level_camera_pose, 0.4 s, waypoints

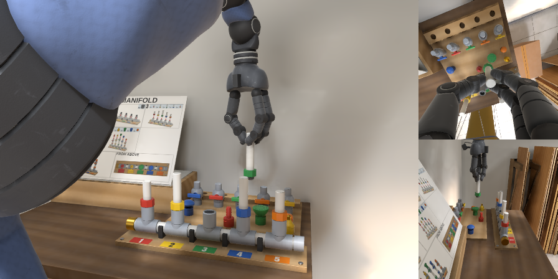R 99 104 810, 4 100 -3, 77 -5 -64, 4, tips 0 -15 176, 15 14 178, -15 11 178. Camera 1168, 0 14 99, 100 1 0
R525526452504600497577495436004t500500500i500500500m500500500

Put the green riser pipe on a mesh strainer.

R510526437505600500600495508000t500518492i500486494m500487493
